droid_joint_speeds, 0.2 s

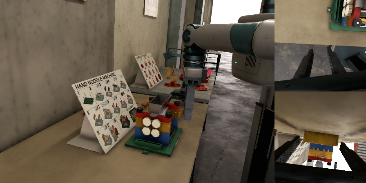R joints 54 83 -130 121 -116 -35 -26, 330 -299 34, 58 73 -37, -79 62 0, 120. L joints 90 53 -91 126 -90 89 -125, 485 248 212, 0 0 -100, -32 -95 0, 40. Torso joints 761. Base. Camera 778 923 483, -16 -95 -27, -99 15 5

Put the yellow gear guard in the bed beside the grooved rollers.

[-0.19, -0.02, 0.17, -0.04, -0.02, -0.02, 0.01, 0.06, 0.00, 0.01, 0.00, 0.01, 0.00, 0.00, 0.00, 0.69, 0.000, 0.000, 0.000, 0.00]
